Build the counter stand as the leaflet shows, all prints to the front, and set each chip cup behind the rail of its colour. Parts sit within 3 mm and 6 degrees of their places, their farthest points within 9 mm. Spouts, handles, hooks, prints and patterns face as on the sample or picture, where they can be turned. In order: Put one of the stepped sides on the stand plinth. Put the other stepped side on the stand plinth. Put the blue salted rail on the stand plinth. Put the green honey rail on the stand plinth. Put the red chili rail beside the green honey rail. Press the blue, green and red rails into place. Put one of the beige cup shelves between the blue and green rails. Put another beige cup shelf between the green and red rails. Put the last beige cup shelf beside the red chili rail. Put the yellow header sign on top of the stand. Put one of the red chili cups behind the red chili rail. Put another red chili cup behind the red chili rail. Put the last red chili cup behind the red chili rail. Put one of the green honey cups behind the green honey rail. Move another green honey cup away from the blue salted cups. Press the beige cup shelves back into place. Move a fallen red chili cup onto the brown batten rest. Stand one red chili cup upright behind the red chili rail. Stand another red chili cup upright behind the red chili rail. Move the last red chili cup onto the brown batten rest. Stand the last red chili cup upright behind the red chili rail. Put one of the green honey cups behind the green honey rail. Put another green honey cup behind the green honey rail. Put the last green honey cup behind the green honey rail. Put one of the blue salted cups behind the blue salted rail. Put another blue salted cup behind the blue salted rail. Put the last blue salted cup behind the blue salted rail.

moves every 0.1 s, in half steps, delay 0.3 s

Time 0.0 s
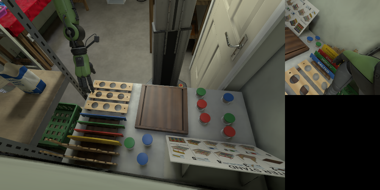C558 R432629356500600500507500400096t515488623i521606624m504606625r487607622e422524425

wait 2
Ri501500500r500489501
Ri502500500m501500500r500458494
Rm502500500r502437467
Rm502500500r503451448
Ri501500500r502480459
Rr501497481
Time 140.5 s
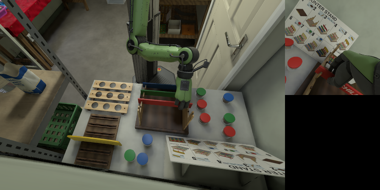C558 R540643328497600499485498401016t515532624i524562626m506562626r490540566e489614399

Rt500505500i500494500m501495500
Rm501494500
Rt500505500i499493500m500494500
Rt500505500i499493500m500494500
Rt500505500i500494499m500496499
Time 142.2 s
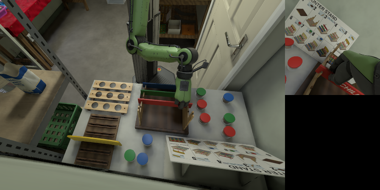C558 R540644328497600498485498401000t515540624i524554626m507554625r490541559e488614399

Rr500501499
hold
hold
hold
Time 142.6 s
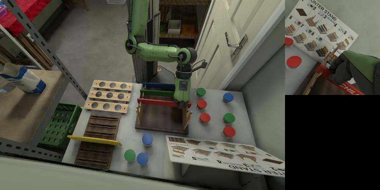C558 R539644328497600498485497401000t516540624i524554626m507554625r490542556e487614400

R498506501
R499504502
hold
R499504502502500501500
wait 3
R504504501
R506504500
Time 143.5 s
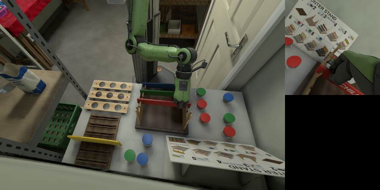C558 R539644328497600498485498401000t515540624i524554626m507554625r490542556e487614400

R506504502502500501500
R504504501502500501500
hold
hold
hold
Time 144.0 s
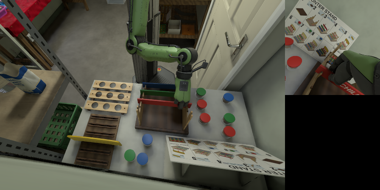C558 R539644328497600499485498401000t515540624i524554626m507554625r490542556e488614399

Rt503522491i497488495m499489495
Rt501500500i500499500m500499500
Rt500499500i500501500m500501500
Rt500498500i500503500m500503500
Rt500497499i500503499m500503499
Rt500494499i499508499m500506499r500499502
Rt500495500i499506499m499505499r500499505
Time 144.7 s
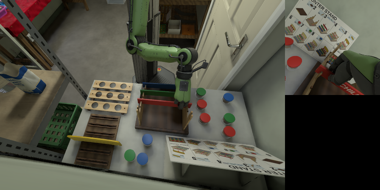C558 R539644328497600499485498401004t515537624i525556626m507556626r490542556e489614399

Rt500497501i499503500m499503500r500499506
R502494501r500499506
R502482501499500502500r500499505
R503470505499498504500
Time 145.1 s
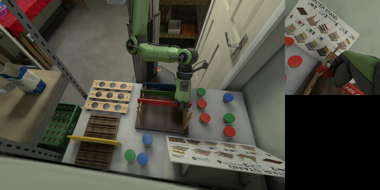C558 R539644328497600499485499401015t515532624i524563625m507562625r490541559e489614400

R503462511497496503500r500500502
R508472531498492501500
R513494559500486500500
R519516579504482499500
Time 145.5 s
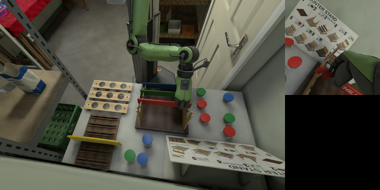C558 R540640329495600499486498401016t515531624i524562625m506562625r490540565e489613398

R519530586507480498500
R518536573507484496500
R514538549505488495500
R509532527505492497500
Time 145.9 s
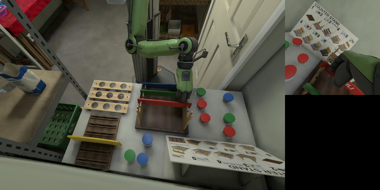C558 R542640341496600499497499400016t515531624i524562625m506562625r490540566e486618406

R503526513
R498522506
R499520504
R499516502
